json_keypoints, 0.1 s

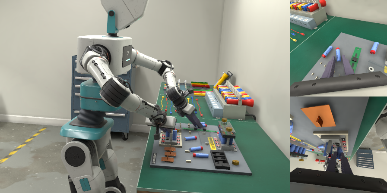R 363 -25 68, 16 85 -50, -98 18 0, 17. L 504 264 30, 53 46 -71, 66 -75 1, 29. Base. Camera 495 -1704 554, -14 97 -19, 99 16 5
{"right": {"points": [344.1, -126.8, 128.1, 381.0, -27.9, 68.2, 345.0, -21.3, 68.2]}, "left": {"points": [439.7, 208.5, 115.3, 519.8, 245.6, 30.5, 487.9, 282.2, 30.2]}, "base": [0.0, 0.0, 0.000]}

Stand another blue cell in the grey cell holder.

{"right": {"points": [343.2, -126.9, 128.1, 384.9, -28.9, 68.1, 339.0, -20.4, 68.2]}, "left": {"points": [439.6, 207.6, 115.0, 510.3, 256.3, 30.5, 497.2, 271.3, 30.5]}}
